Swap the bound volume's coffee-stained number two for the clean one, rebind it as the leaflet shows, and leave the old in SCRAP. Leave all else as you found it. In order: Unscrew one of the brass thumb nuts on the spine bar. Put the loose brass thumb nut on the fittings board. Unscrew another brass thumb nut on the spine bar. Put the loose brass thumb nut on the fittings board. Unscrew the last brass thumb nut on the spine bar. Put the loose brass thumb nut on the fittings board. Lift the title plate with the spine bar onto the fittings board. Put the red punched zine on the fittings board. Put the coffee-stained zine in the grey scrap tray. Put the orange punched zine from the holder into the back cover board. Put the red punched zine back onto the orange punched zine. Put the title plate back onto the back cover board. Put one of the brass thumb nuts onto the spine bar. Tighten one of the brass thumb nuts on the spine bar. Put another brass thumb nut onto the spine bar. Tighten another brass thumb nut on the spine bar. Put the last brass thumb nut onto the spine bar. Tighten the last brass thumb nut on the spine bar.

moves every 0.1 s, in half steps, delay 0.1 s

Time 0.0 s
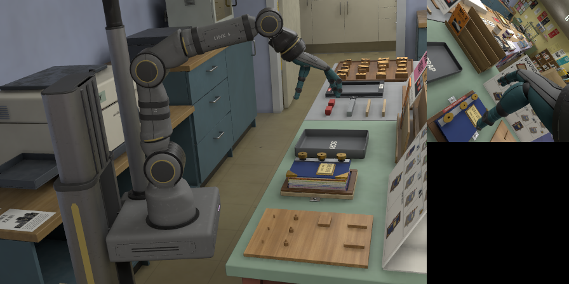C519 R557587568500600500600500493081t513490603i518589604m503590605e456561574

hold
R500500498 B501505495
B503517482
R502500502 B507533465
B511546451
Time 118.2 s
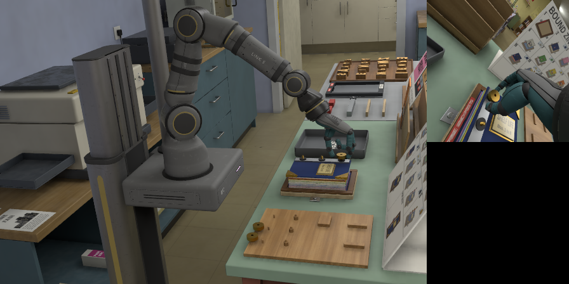C519 R571628566499600501586501449017t513519604i513561605m506536562e484541601

R504496496496604500500
R504496496496624500500
R502496496496638500500
R502496498496646498500
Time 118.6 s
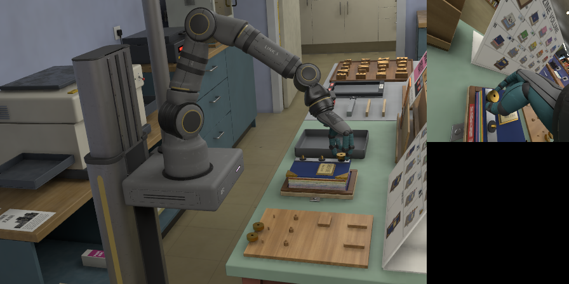C519 R571627566499600501546501411017t513519604i513561605m506536562e490543611

R500498500498648500500
R500502502500646500500
R500504504500646500500
R500506504502644500500
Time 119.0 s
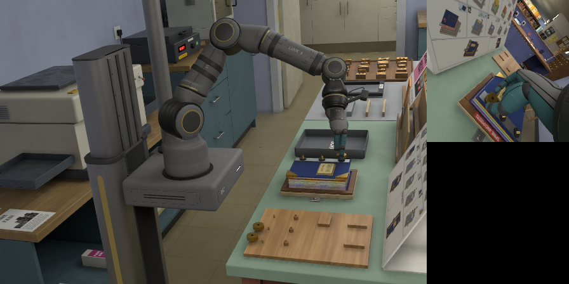C519 R571627565501600499470500405017t513519604i513561605m506536562e505554621

R500504502502646500500
R500504502504640502500
R500504500504624502500
R498504500504598502500
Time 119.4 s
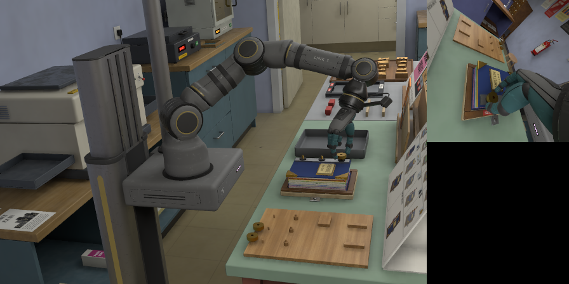C519 R571627566501600498412500453017t513519604i513561605m506536562e521568616

R498502498504562502500
hold
hold
hold
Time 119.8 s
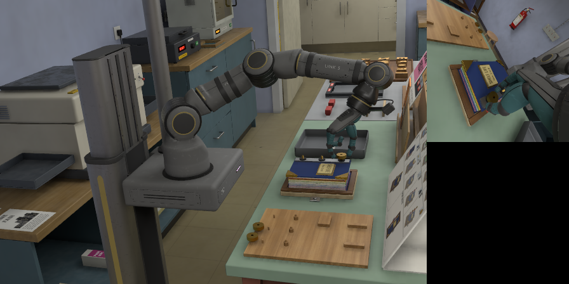C519 R571627566499600499401499486017t513519604i513561605m506536562e527575607

hold
Rt500502500i500499500
R500500500500498498500t500505500i500496500
R500500500500494498500
R500500500500492500500t500504500i500496500
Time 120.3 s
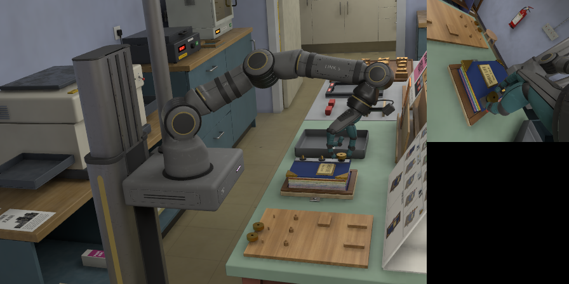C519 R571627566500600500401500487015t513520604i513560605m506536562e527576606

R500500498500486500500t499499500i500496500
R500500498500478500500i500495500
R500500498500458500500t500504499i501497499
R500500500500434500500t501510498i502492498m500501499
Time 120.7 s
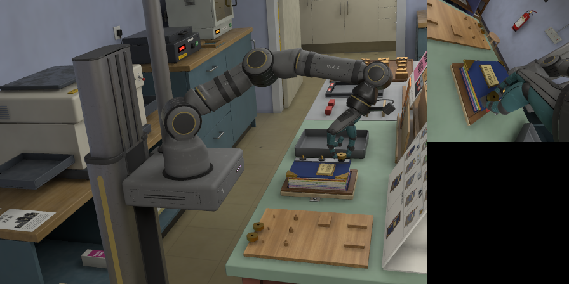C519 R571627566500600500402500480013t513521605i512556606m506536562e526575608

R500498498500404500500t501514496i502488496m500500497e455450570
R498498500500378500500
R498498500498362500500i501488496m500500497
R498498500498354500500m500500497
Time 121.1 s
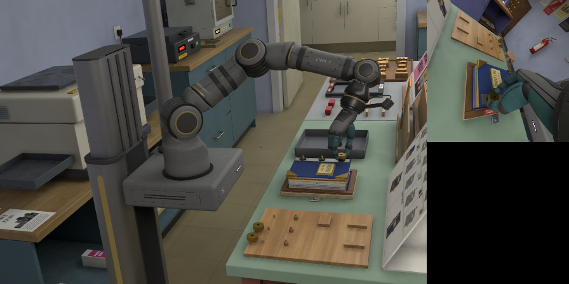C519 R571627566500600500419501441009t514524604i513555605m506536559e521568616

R498498498498352500500
R498498500500352502500t499512497m500500497
R498498500500352502500
R498498500500352500500
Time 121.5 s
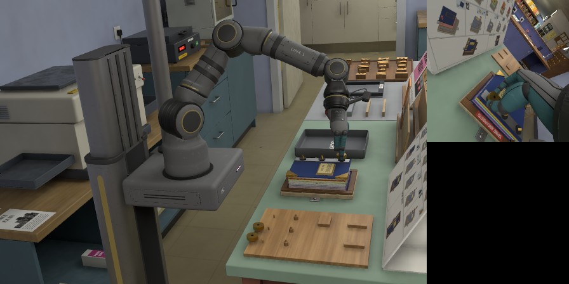C519 R571627566500600500484500401010t514523604i513554605m506536556e505554622

R498500500500354500500i502489497m500500498
R498500502502360498500
R498500500500376498500
R498498500500394498500m500501499
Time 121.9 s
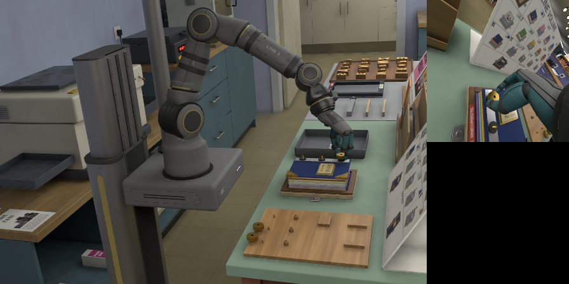C519 R571628566499600501559501419009t514524604i513555605m506537554e490543610

R500496498498408498500
R500496496500416498500
R500496496500416498500e492502452
R500498496500412498500
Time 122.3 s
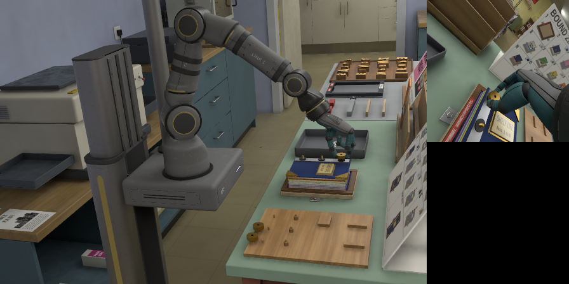C519 R571628566498600500592501461009t514525604i513556605m506537553e484541600

R502496498502406498500
R502496498502392498500e528516443
R502496498504376498500
R502496498504362496500
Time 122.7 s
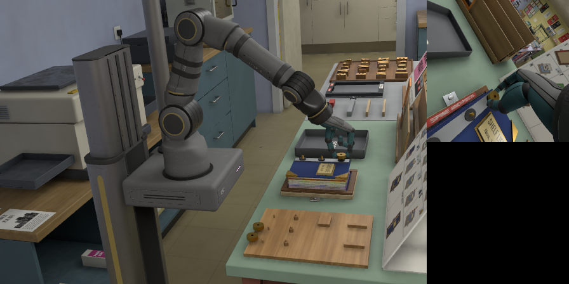C519 R571627566498600498600502509009t514525604i513556605m506537553e486542593

R502496498504354498500
R502498498504352498500
R500498498504352500500
R500498498504352500500
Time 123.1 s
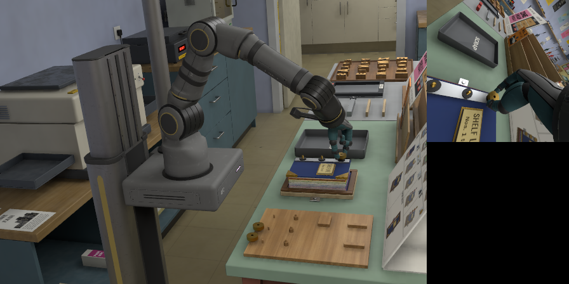C519 R571627566500600498566501575010t514524604i513555605m506537553e495548582

R500498498502352502500
R500498498502352502500
R498498498502354502500
R498498498502368502500
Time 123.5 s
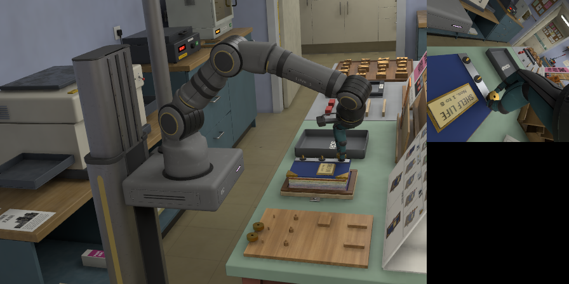C519 R571627566501600499492501600010t514524604i513555605m506537553e508561574

R498498498500388502500
R500498498500424502500
hold
Rt498507498i501492498
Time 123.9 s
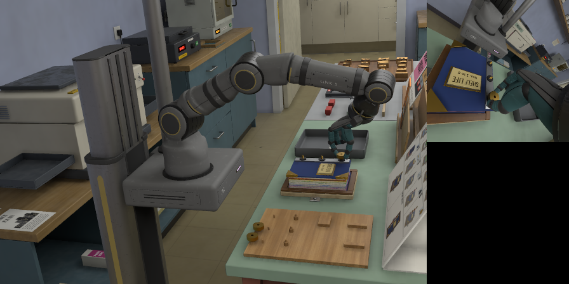C519 R571627566500600500434500575010t513524604i513555605m506537553e518571575

R498498500500494500500t498503499i501495499
Rm500500501
hold
Rt499505499
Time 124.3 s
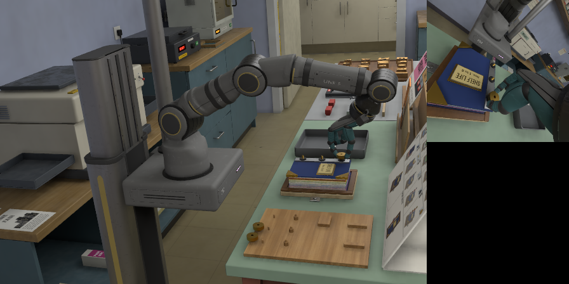C519 R571627566500600500428500570011t513523604i513555605m506538553e519573576

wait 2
R500498500500516500500t499504499i500497499
R500498500500534500500t500501500i500499500
R500498500500560500500t500499500i500501500
R500498498500582500500t500498500i500502500
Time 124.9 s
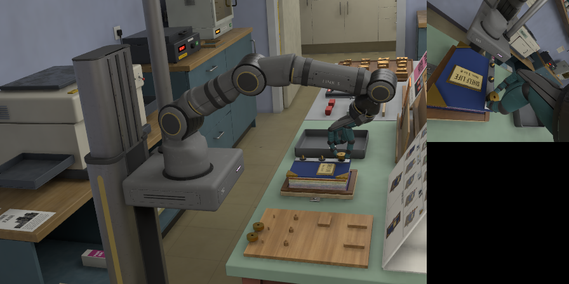C519 R571627566500600500433500574011t512523604i513556605m506538554e518572575

R500498498500606500500t500498500i500502500e446440494
R500498498500626500500t500497500i500503500
R500498500500638500500
R498498498502644498500m500499503
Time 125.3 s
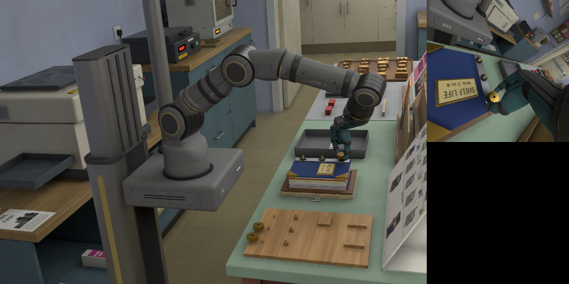C519 R571627566500600499477501597015t512520605i513558605m506538554e511564574

R498498498502646498500t501499500m500499506
R498498498500646498500m500499506
R498498498500646500500m499500505
R498498498500646500500
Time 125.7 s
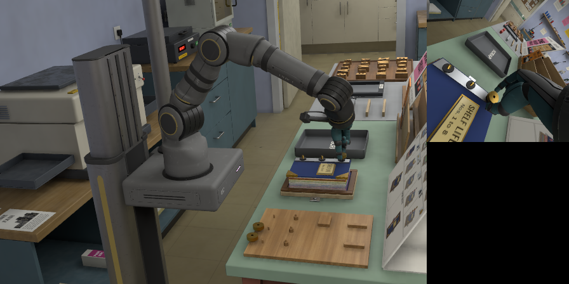C519 R571627566500600500552500586017t513518605i513560605m506536559e498551579

R498500498500646500500m500500502
R498500498500642500500
R498500498498624498500m500500501
R500498498498602498500
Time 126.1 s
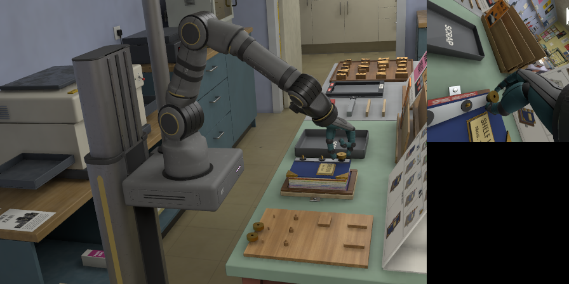C519 R571627566498600500597502524017t513518605i513560605m505536562e487543590

R502496500498584496500
R504496500498574498500
R504498502498572498500
R504498500500574498500e508500536
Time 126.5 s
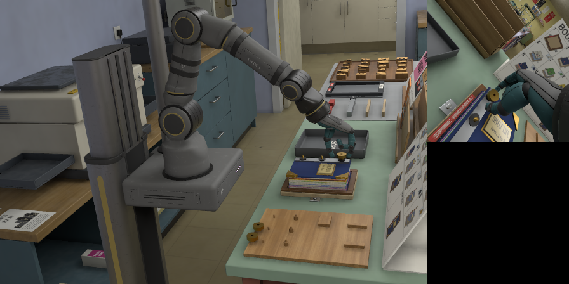C519 R571627566499600500596501472017t513518605i513560605m505536562e483541596

R504498498500574498500
R502498498498580498500
R502496496498600500500
R502496496496620500500
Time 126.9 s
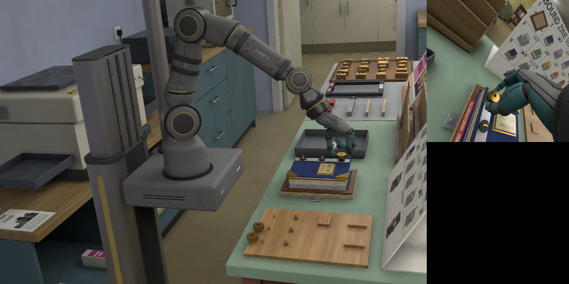C519 R571627566499600501578501438017t513518605i513560605m505536562e485541601

R502496496496636500500
R502496496496644500500
R500498498498646500500
R500500500498648500500
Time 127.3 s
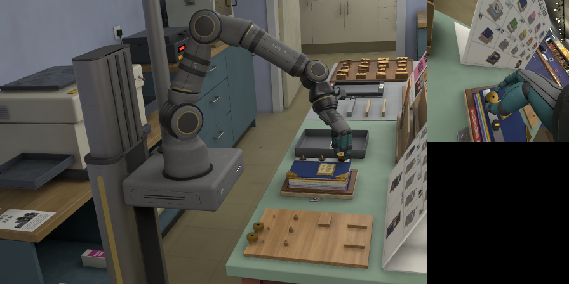C519 R571627566500600500523501403017t513518605i513560605m505536562e495545609

R500502502500646500500
R500504504500646500500
R500504502502646500500
R500504502502642502500
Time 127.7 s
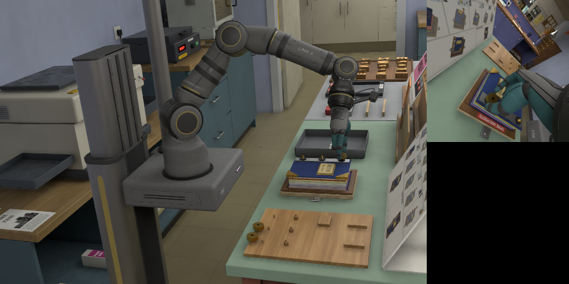C519 R571626565501600499447500415018t513518605i513560605m505536562e511556613

R500504502502626502500
R500504500504604502500
R498502500504568500500
hold
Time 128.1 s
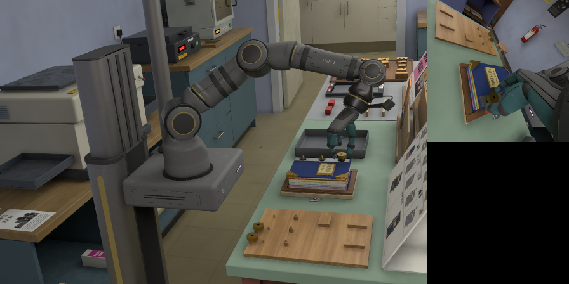C519 R571627566500600498404500471018t513518605i513560605m505536562e523570606

R498500500502514500500
hold
hold
R500500498
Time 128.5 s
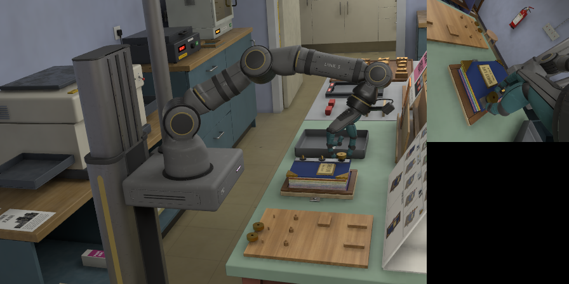C519 R571627566500600499401500486018t513518605i513560605m505536562e525572603

hold
Rt500504500i500497500
Rt500505500i500495500
R500500498500498500500t500505500
R500500498500496500500t500505500i500495500
R500500500500492500500t500499500i500495500
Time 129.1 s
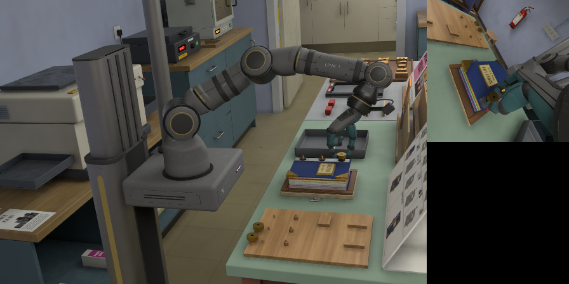C519 R571627566500600500401500486012t513522605i513557605m505536562e525572602

R500498500500486500500t500501500i500498500
R500498500500476500500t500506498i500494498m500500499
R500500500500454500500t501512496i502489496m500500497
R500500500500430500500t501514496i502487496
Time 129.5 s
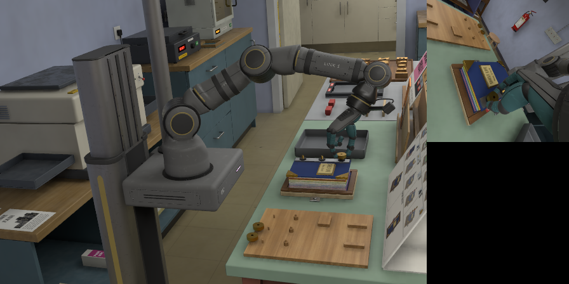C519 R571627566500600500402500480011t513522605i513555606m505536562e525572603

R500498500500400500500i502487496m500500497
R500498498500378500500i502487496m500500497
R500498498500362500500
R500498498500354500500m500500497
